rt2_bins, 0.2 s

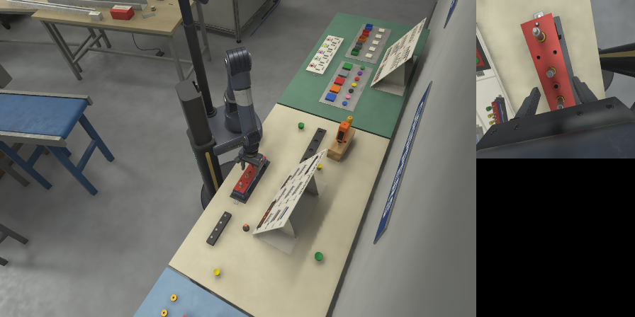R -11 -297 82, -13 -10 -99, -61 79 0, 67. Base. Camera -300 -1101 1356, 17 57 -81, 92 -39 -9

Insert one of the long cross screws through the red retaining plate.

0 128 128 146 127 129 128 100 128 128 128
